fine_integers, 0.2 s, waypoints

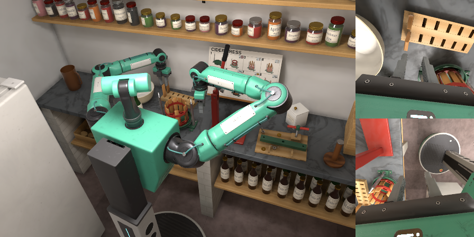R 381 -144 360, -1 0 -100, -95 -31 1, 42. L 700 313 162, -1 0 -100, 4 -100 0, 31. Base. Camera -611 -712 1341, 60 44 -67, 50 -86 -11
38056,-14382,36007,25377,-18426,-95,4152,69963,31333,16183,31371,673,-145,3072,0,0,0

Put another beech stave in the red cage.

38044,-14409,35993,25372,-18423,-91,4152,71561,33709,15451,31418,262,17,3072,-25,59,3
